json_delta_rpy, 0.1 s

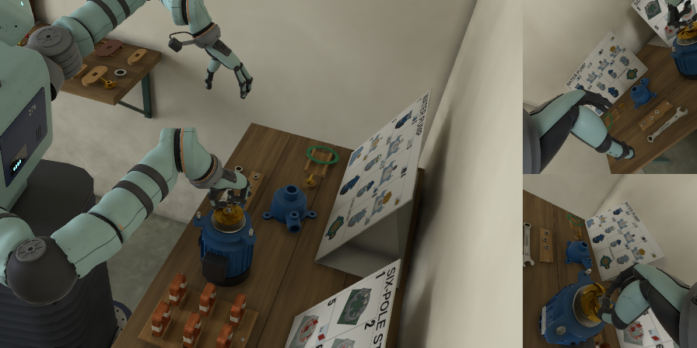R 549 -66 191, 1 0 -100, 89 46 1, 4, tips 15 27 91, 16 48 91, 5 38 54. L 482 237 266, 0 1 -100, -99 14 0, 72, tips 13 3 104, 20 -82 105, 5 -82 105. Base. Camera 654 -786 938, -5 74 -67, 99 14 8

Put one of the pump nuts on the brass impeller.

{"right": {"position": {"x": -0.1, "y": 0.5, "z": -1.7}, "grip": 0.00}}
